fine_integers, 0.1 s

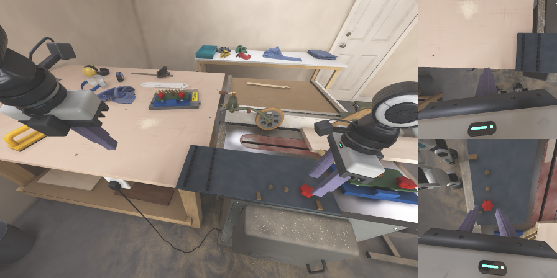R 358 -318 1003, 0 0 -100, 93 -36 0, 52. L 408 260 1115, 31 0 -95, 0 -100 0, 0. Base. Head 0 44. Camera 152 0 1381, 72 0 -69, 0 -100 0
35835,-31806,100330,25861,17808,36,5167,40808,25980,111501,30997,56,4921,0,0,0,0,-8,7672

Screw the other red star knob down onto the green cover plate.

35826,-31822,100336,25916,17757,37,5167,40800,25999,111468,30994,59,4918,36,-5,-1,0,9,7669
